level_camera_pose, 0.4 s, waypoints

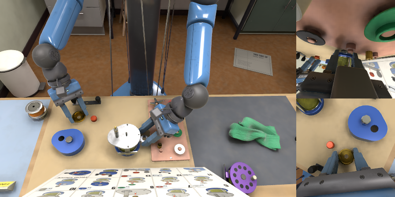R -226 581 364, 28 89 -37, -79 0 -61, 44. L 12 582 285, -63 74 -22, 33 0 -94, 39. Base. Camera 600, 4 79 61, 100 -4 0
R444645341528589463421500439044 L503645321437574478533500406039 B500500500

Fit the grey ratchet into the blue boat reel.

R444645341528589463421500439041 L503646321437574477534500406024
